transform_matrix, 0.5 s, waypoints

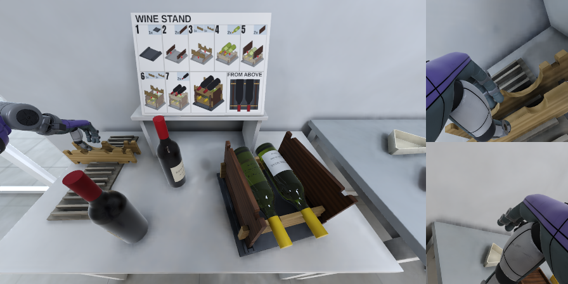R 387 -440 395, 32 -22 -92, 76 -52 39, 96, tips 15 -12 123, 21 106 124, 4 106 125, -13 107 122. L 575 475 126, 0 0 -100, -100 -1 0, 27, tips 14 -25 124, 21 -67 125, 4 -68 125, -13 -69 122. Base. Head 0 43. Camera 171 0 513, 73 0 -68, 0 -100 0
right matrix: 0.562 0.763 0.319 0.387 0.827 -0.519 -0.217 -0.440 0.000 0.386 -0.923 0.395; gripper: 0.096; thumb: 0.015 -0.012 0.123; index: 0.021 0.106 0.124; middle: 0.004 0.106 0.125; ring: -0.013 0.107 0.122
left matrix: 0.012 -1.000 0.000 0.575 -1.000 -0.012 -0.003 0.475 0.003 0.000 -1.000 0.126; gripper: 0.027; thumb: 0.014 -0.025 0.124; index: 0.021 -0.067 0.125; middle: 0.004 -0.068 0.125; ring: -0.013 -0.069 0.122
base: 0.000 0.000 0.000
head: 0.001 0.751

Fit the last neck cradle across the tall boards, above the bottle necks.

right matrix: 0.562 0.763 0.319 0.387 0.827 -0.519 -0.218 -0.440 -0.001 0.386 -0.923 0.395
left matrix: 0.013 -1.000 0.001 0.573 -1.000 -0.013 -0.001 0.477 0.001 -0.001 -1.000 0.114; thumb: 0.015 -0.026 0.124
base: 0.000 0.000 0.001
head: 0.008 0.746
